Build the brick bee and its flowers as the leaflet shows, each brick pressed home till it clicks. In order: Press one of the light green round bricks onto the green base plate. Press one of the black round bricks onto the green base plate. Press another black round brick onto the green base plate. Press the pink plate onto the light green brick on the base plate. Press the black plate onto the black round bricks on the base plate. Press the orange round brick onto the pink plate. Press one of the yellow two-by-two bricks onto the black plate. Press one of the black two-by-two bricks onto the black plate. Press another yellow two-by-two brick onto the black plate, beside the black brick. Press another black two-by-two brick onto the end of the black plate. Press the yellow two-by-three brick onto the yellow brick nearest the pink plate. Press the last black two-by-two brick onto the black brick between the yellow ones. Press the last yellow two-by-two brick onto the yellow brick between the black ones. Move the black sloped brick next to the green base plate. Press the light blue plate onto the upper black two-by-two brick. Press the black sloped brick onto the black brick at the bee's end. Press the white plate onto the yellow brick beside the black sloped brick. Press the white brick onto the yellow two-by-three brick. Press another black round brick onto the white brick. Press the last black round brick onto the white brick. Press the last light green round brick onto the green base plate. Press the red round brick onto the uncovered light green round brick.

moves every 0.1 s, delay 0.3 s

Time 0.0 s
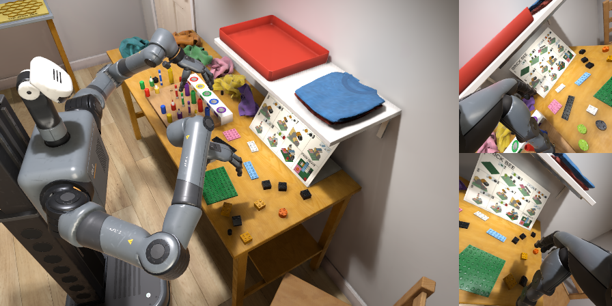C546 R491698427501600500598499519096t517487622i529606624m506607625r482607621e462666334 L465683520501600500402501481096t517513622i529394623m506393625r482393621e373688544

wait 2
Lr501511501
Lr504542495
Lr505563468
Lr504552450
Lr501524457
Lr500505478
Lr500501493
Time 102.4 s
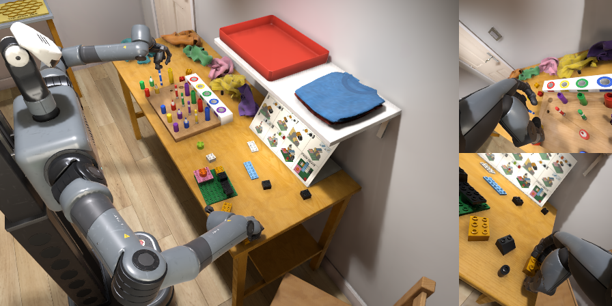C546 R514750393501600500586499551034t517521624i526571625m506572624r487540567e453654317 L422697581500600500468500405013t517474607i526433609m506456575r487460567e325665537

Rt501514497i499490498m500491498r500500498
Rt502524492i499485496m500487496r500500497
R500498501t503528491i499485496m500487496
R499491503t503528490i499485495m500487495r500500497
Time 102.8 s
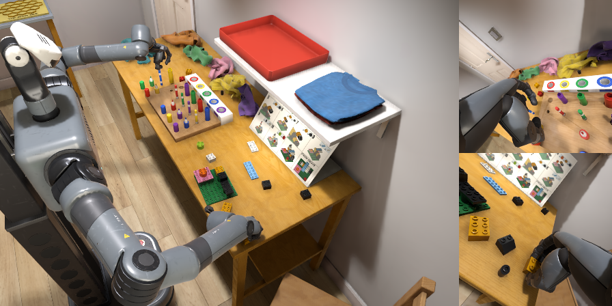C546 R514750393501600500586499551028t517525623i525569624m506569624r487540565e453654317 L422697581500600500468500405013t517474607i526433609m506456575r487460567e325665537

R497482508r500500497
R493478520499501500500t503526491i499485496
R489479533499502500500t503525492i499486496m500487496r500500497
R486485542500503501500t503524492m500488496
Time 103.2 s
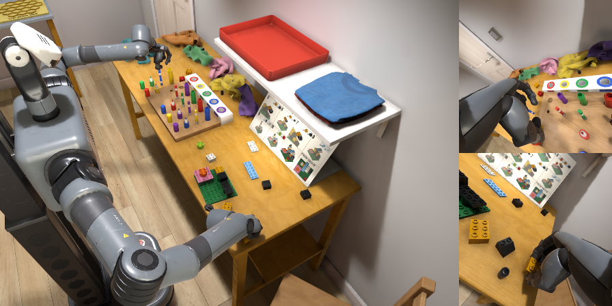C546 R513746395501600500586499551026t517526623i525568624m506568624r487540561e453652317 L422697581500600500468500405013t517474607i526433609m506456575r487460567e325665537

R485489546500504501500t502522493i499487496m500489496r500501498
R485494547500504500500t502521494i499488497r500501498
R484496549500504500500t502520494m500490496
R484498549500504500500t502519495m500490497r500501499
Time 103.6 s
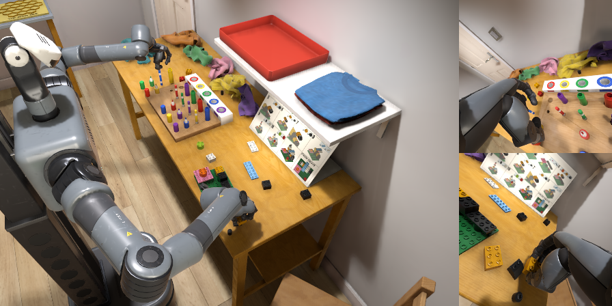C546 R507739412500600499588500547026t517526623i525568624m506569624r487541558e459657322 L422697581500600500468500405013t517474607i526433609m506456575r487460567e325665537

R484499548500504500500i499489497m500491497
R485501545500503500500t502518495r500501499
R487501540500503500500i499490498
R490501530
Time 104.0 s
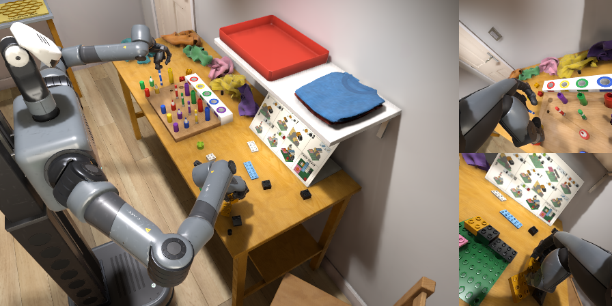C546 R501738433500600500591500541026t517525623i525568624m506568624r487542557e467669336 L422697581500600500468500405013t517474607i526433609m506456575r487460567e325665537

R493501520500501500500t502520494i499489497
R496500510 L500499499
hold
R500500500501500500500t502519495i499490497
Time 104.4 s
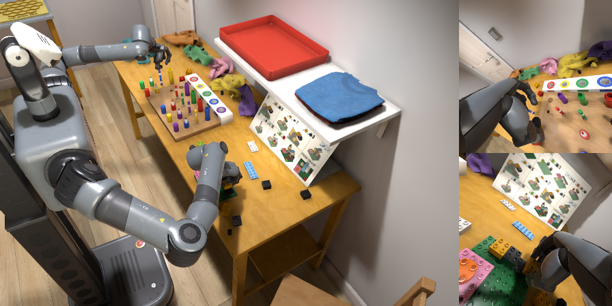C546 R496739447500600499592500538026t517525623i525568625m506568624r486543556e472675348 L422697581500600500468500405013t517474607i526433609m506456575r487460567e325665537

hold
hold
R500501503500501499500t503520494i499489497
R499504506501502498500
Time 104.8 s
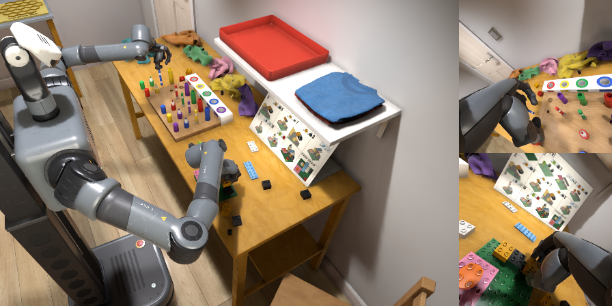C546 R496739448500600500592500538026t517525623i525568625m506568624r486543556e472675349 L422696581500600500468500405013t517474607i526433609m506456575r487460567e325665537

R499507505
R499508503
R500505501
R500502500
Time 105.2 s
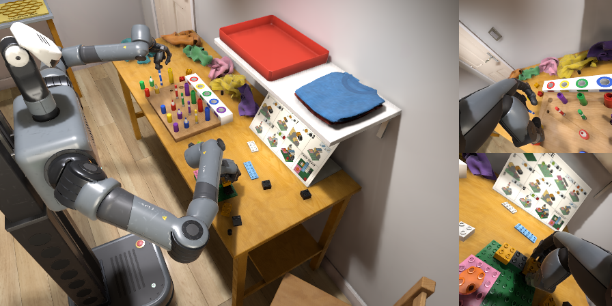C546 R496740449502600501593498536026t517525623i525568625m506568624r486543556e472677351 L422696581500600500468500405013t517474607i526433609m506456575r487460567e325664537

R500501499
hold
hold
R500502499
R500504499 L500500500
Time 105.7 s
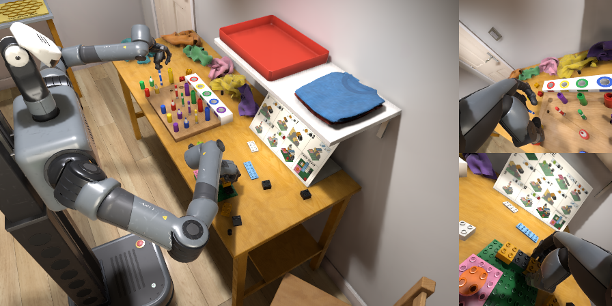C546 R496741450502600501593498537026t517525623i525568625m506568624r486543556e472677351 L422696581500600500468500405013t517474607i526433609m506456575r487460567e325664537

R500509499
R500514499
R500514499t502522494m500490497
R500511499t503523493i499488497
R500504499t503525493m500489497
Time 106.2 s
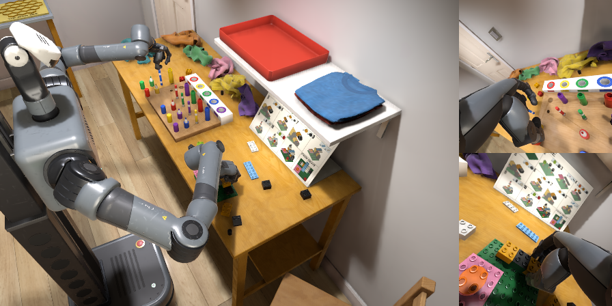C546 R496743450502600502593497537026t517525623i525567624m506568624r486543556e472678351 L422696581500600500468500405013t517474607i526433609m506456575r487460567e325664537

R500499499
R500499499i499487496
Rt503523493m500489496
Rt503521494i499488497m500490497
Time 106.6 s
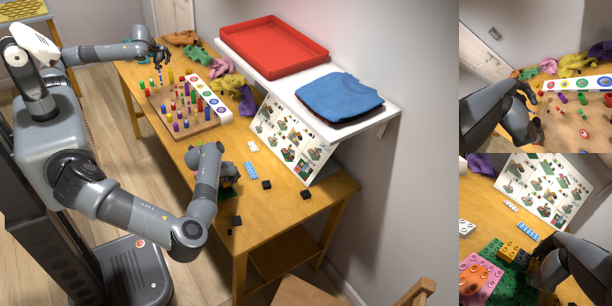C546 R495743450502600501593498537026t517526623i525568625m506568624r486543556e472678351 L422697581500600500468500405013t517474607i526433609m506456575r487460567e325665537

Rt502519494i499489497m500491497
Rt502519495i499490498
Rt501513497i499493498m500494498
Rt500504499i500498499m500498499
R500499500t500499500i500501500m500501500
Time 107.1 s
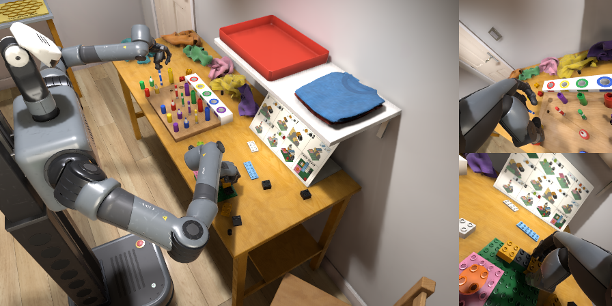C546 R495743450502600501593498537028t517524623i525568625m506569624r486543556e472678351 L422696581500600500468500405013t517474607i526433609m506456575r487460567e325665537

Rt500499500i500501500m500501500
Rt500499500i500502500m500502500
Rt500498500i500502500m500503500
Rt500494500i501506500m500506500r500499502
Rt500493500i501507500m500506500r500499505
Rt500495500r500500506
Rt500498500r500499505
Rr500499505
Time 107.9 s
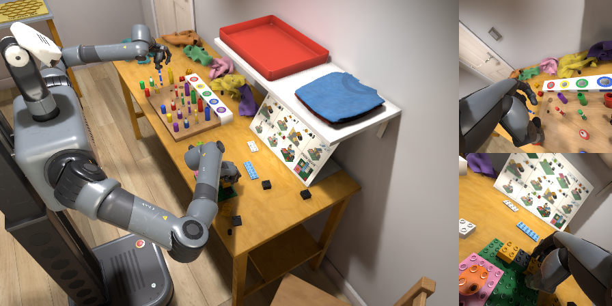C546 R495743450502600501593498537035t517521624i526572625m506573624r486542556e472678351 L422696581500600500468500405013t517474607i526433609m506456575r487460567e325665537

Rr500499504
Rr500499503
hold
R500499500r500500501
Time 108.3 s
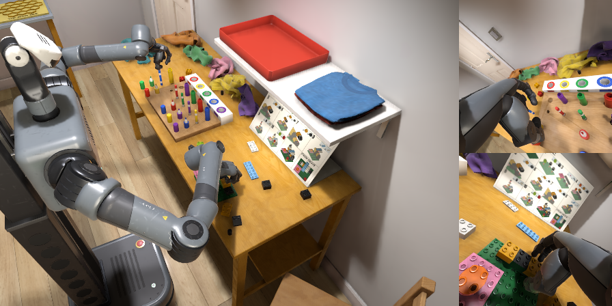C546 R495743450502600501593498537044t517516624i526577625m506577624r487541563e472678351 L422696581500600500468500405013t517474607i526433609m506456575r487460567e325665537

R500495500
R500489500
R500484500
R501481500
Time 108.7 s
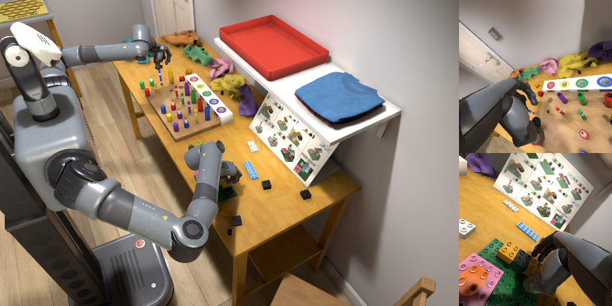C546 R496742450502600501593498537044t517516624i526577625m506577624r487540567e472677351 L422697581500600500468500405013t517474607i526433609m506456575r487460567e325665537

R505477501500501500500
R511477501500502500500
R523485502499503500500
R534496503499504500500
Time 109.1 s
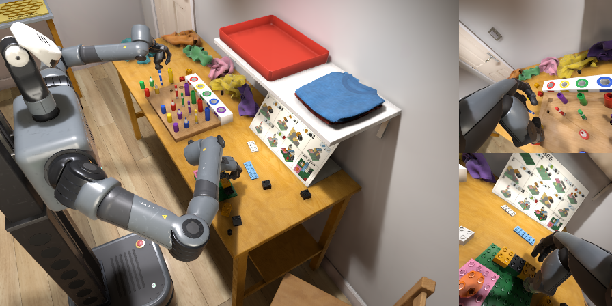C546 R496734450502600501593498536044t517516624i526577625m506577624r487540567e473674350 L422696581500600500468500405013t517474607i526433609m506456575r487460567e325665537

R540507504500505500500
R544515504500506500500
R544520504500506500500
R541521504500506500500
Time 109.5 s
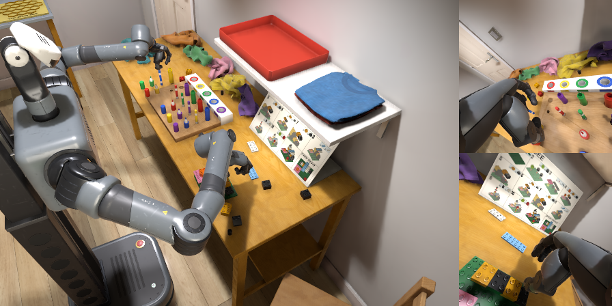C546 R507730451502600500595498532044t517516624i526577625m506577624r487540567e474672353 L422696581500600500468500405013t517474607i526433609m506456575r487460567e325665537

R538520503500505499500
R533518503500504499500
R525513502
R517508501501502500500
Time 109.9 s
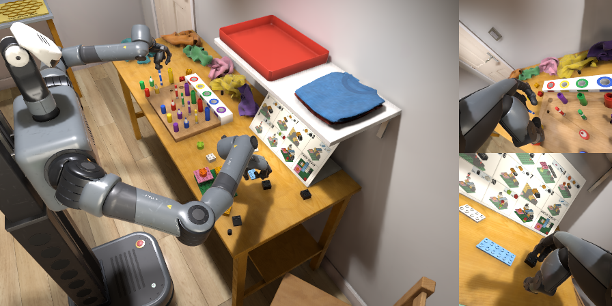C546 R525739452500600500597500523044t517516624i526577625m506577624r487540567e476675360 L422696581500600500468500405013t517474607i526433609m506456575r487460567e325665537

R509503500
hold
R500499500500500499500
R500500500
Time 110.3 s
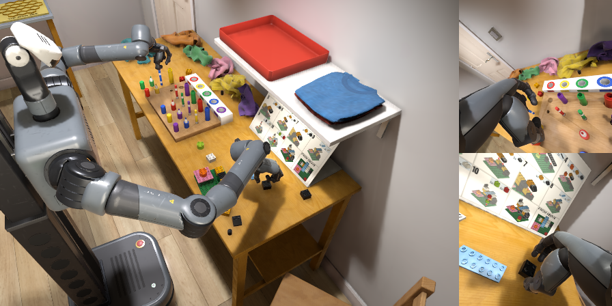C546 R535744453500600500598500519044t517516624i526577625m506577624r487540567e476676367 L422697581500600500468500405013t517474607i526433609m506456575r487460567e325665537

hold
hold
R500501500
R500506500
R501512500
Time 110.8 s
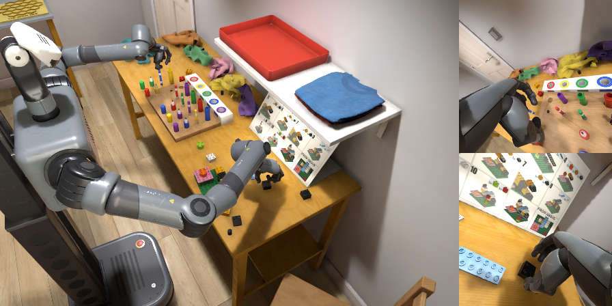C546 R536744453501600500598499519044t517516624i526577625m506577624r487540567e476677367 L422697581500600500468500405013t517474607i526433609m506456575r487460567e325665537

R501514500
R500513500
R499508500
hold
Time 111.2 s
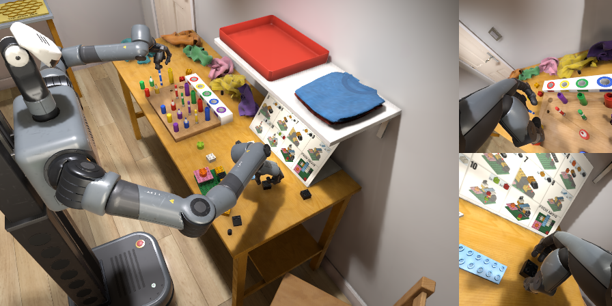C546 R536747453501600500598499519044t517516624i526577625m506577624r487540567e476678368 L422696581500600500468500405013t517474607i526433609m506456575r487460567e325665537

R500500499
hold
hold
R500500500
hold
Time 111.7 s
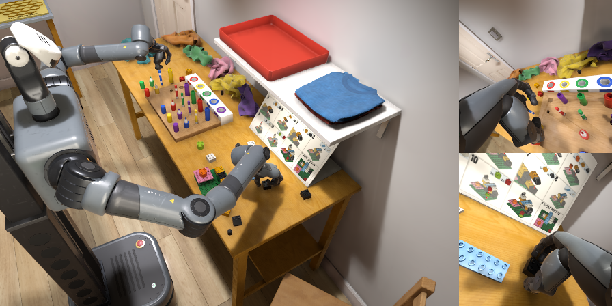C546 R536750453501600500598499519044t517516624i526577625m506577624r487540567e475679369 L422697581500600500468500405013t517474607i526433609m506456575r487460567e325665537

hold
R500501500t500506500i499494500m500495500
Rt500511500i499489500m500489500
R500500500499501500500t500504500i500498500m500498500
R499499500t501513498i500494499m500494499r500500498
R499499500500500500500t500502500i500498500m500498500r500499500
Rt501512497i499491498m500492498r500500498
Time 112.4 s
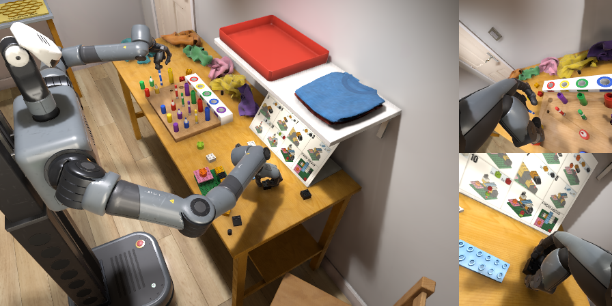C546 R536750453501600499598499519030t517523624i526570625m506570625r487540567e475679369 L422696581500600500468500405013t517474607i526433609m506456575r487460567e325665537

Rt502522493i499486497m500488496r500500497
R500498500t503528490i499485496m500486495
R498491499r500500497
R495483498t503527491i499484496m500486495r500500497e500497491
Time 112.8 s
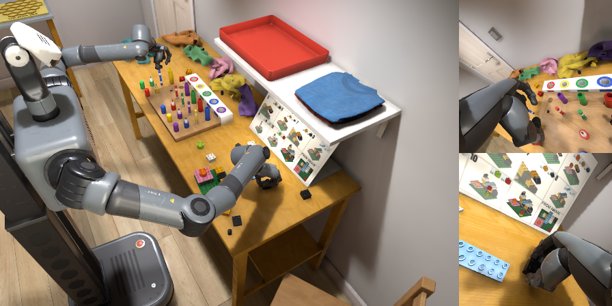C546 R536750453501600499598499519026t517526623i525569624m506568624r487540564e475679369 L422696581500600500468500405013t517474607i526433609m506456575r487460567e325665537

R485478495500498500500t503526491i499485496
R475478491500495500500t503524492i499486496m500487495r500500497
R466483487500494500500t503522493i499487496m500488496
R459488486500493501500t502520494i499488497m500489497r500501497
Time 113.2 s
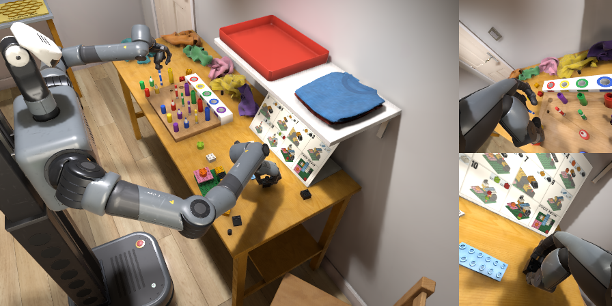C546 R534745453501600500598499519026t517526623i525568625m506568624r487540561e475678367 L422697581500600500468500405013t517474607i526433609m506456575r487460567e325664537

R456494485500493502500t502519495i499489497m500490497
R456498485500493502500t502518495i499490498m500491497
R459501485500493501500t502517496r500501499
R465501488500494501500t502516496i499491498m500492497
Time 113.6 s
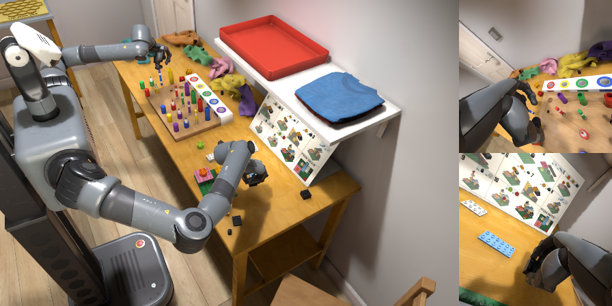C546 R516738446501600500596499529026t516526623i525568625m506568625r487541558e474674352 L422696581500600500468500405013t517474607i526433609m506456575r487460567e325664537

R474502491500496501500r500502499
R482502494t502516496i499492498
R490501497
R496500499499499501500
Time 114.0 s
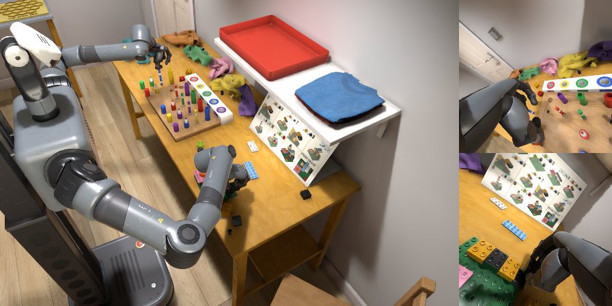C546 R501738441501600500593499537026t516525623i525568625m506568624r486542556e471672343 L422696581500600500468500405013t517474607i526433609m506456575r487460567e325664537

hold
hold
hold
R499501503501499500500
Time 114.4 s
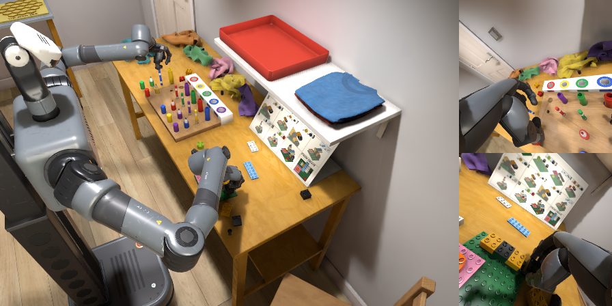C546 R499739440500600500592500538026t516525623i525568625m506568624r486543556e470671342 L422696581500600500468500405013t517474607i526433609m506456575r487460567e325664537

R499503506502499499500
R499506505502499499500
R499507502
R500505500
R500502500
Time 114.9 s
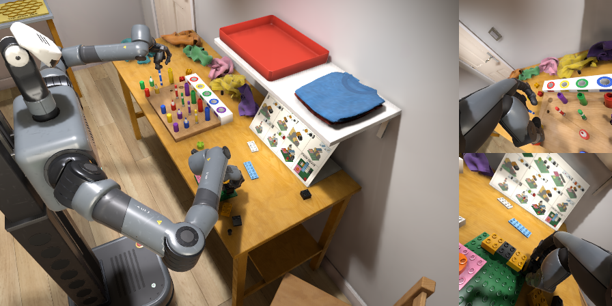C546 R499739441500600501592499539026t516525623i525568625m506568624r486543556e470672343 L422696581500600500468500405013t517474607i526433609m506456575r487460567e325664537

hold
hold
hold
R500499500501500500500
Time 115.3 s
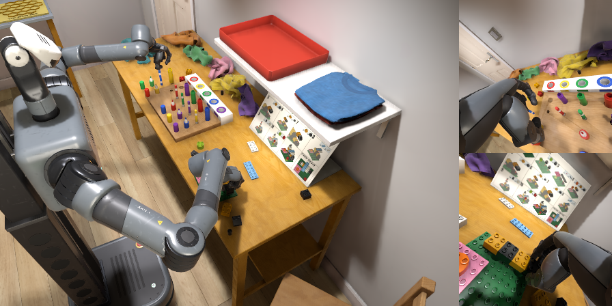C546 R499741442501600502592499540026t517525623i525568625m506568624r486543556e470673343 L422696581500600500468500405013t517474607i526433609m506456575r487460567e325664537

R499498500502500500500
R499499500
R500501500
R500502501
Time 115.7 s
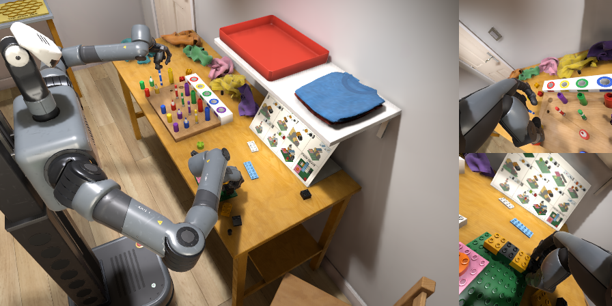C546 R499741442501600502592498540026t517525623i525568625m506568624r486543556e470673343 L422697581500600500468500405013t517474607i526433609m506456575r487460567e325664537

R499501502
R499501500
R499501498
R500500497
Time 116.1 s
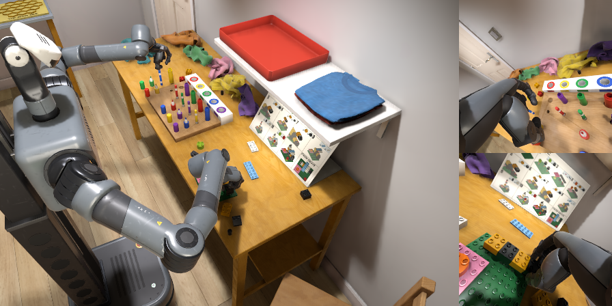C546 R498741443501600504592498540026t517525623i525568625m506568624r486543556e470673343 L422696581500600500468500405013t517474607i526433609m506456575r487460567e325664537

R502500498
R503500500
R502501502
R500501502
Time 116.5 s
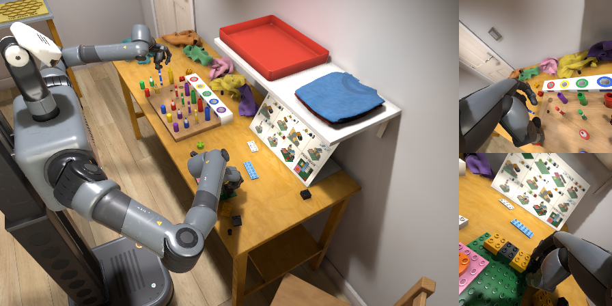C546 R498741442501600504592498540026t517525623i525568625m506568624r486543556e470673342 L422697581500600500468500405013t517474607i526433609m506456575r487460567e325664537

R498503500
R498508500
R499514500
R499514499t503518495i499491497
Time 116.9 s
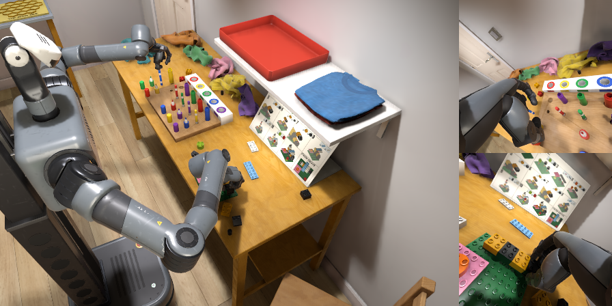C546 R499741442501600504592498540026t517525623i525568625m506568624r486543556e470673343 L422696581500600500468500405013t517474607i526433609m506456575r487460567e325664537

R499509499t503519495i499490497m500491497
R499502499t503520494i499489497
R499497499t503523493i499487497m500489497
R499497499t503525492m500488496
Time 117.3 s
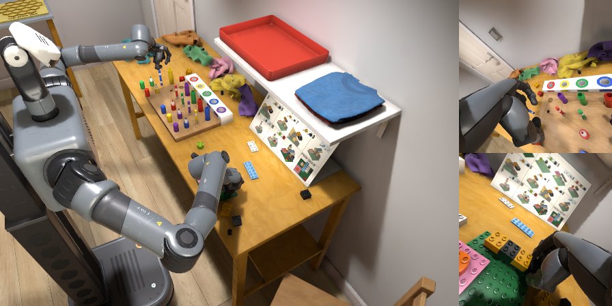C546 R499744443501600504592497540026t516525623i525568625m506568624r486543556e470674343 L422696581500600500468500405013t517474607i526433609m506456575r487460567e325664537

R500497500
Rt503523493m500489496
Rt503521494i499488497m500490497
Rt503520495i499489497m500491497
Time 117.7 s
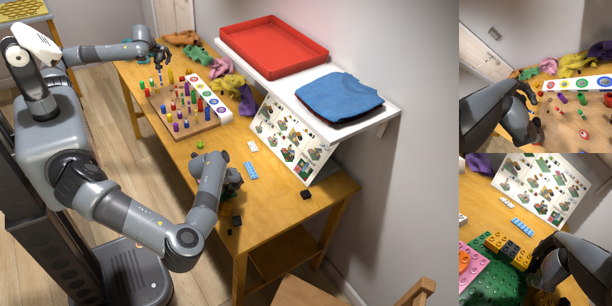C546 R498743442501600504592498540026t517525623i525568625m506568624r486543556e470674343 L422697581500600500468500405013t517474607i526433609m506456575r487460567e325665537

Rt502513497i500493498m500494498
Rt500503500i500498500m500498500
Rt500499500i500501500m500501500
Ri500502500m500502500
Rt500499500i500502500m500502500
Rt500498500i500502500m500502500
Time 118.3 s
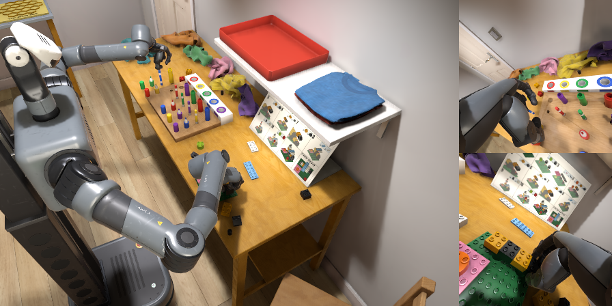C546 R498743442501600504592498540028t517524624i525568625m506568625r486543556e470674343 L422696581500600500468500405013t517474607i526433609m506456575r487460567e325664537

Rt500496500i500505500m500504500r500499502
Ri500504500r500498506
Rt500498500r500497506
Rr500498507
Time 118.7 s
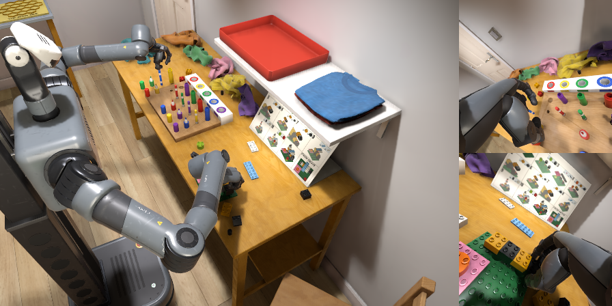C546 R498742442501600504592498540032t517522624i526571625m506571625r486543556e470674343 L422696581500600500468500405013t517474607i526433609m506456575r487460567e325664537

Rr500499505
hold
Rr500500502
hold
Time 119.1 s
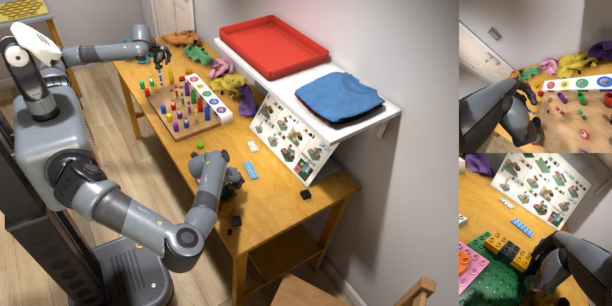C546 R498742442501600504592498540038t516519624i526574625m506574625r487540564e470674343 L422697581500600500468500405013t517474607i526433609m506456575r487460567e325664537

R500498500
R500494500
R500489500e500497498
R500484500e500496497
R499482498500501500500
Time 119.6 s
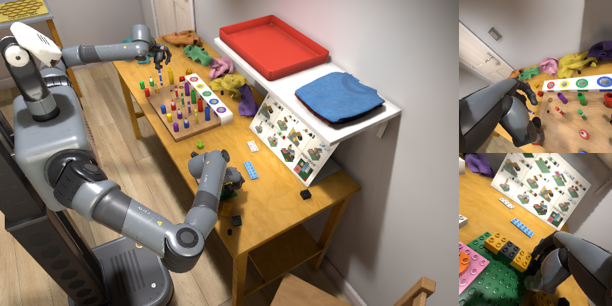C546 R498742442501600504592498540038t516519624i526574625m506574625r487540566e470673343 L422697581500600500468500405013t517474607i526433609m506456575r487460567e325664537

R498486491500505500500
R497492483499510500500
R497498479499515500500
R497503479499517500500
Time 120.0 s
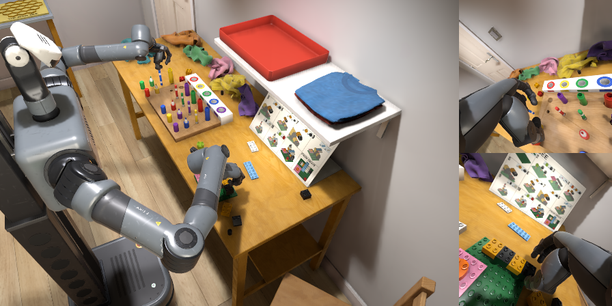C546 R498735441501600504593498537038t516519624i526574625m506574625r487540567e470671341 L422697581500600500468500405013t517474607i526433609m506456575r487460567e325665537

R497505480499518500500
R498506481499518501500
R497508482498518501500
R497510483498518500500
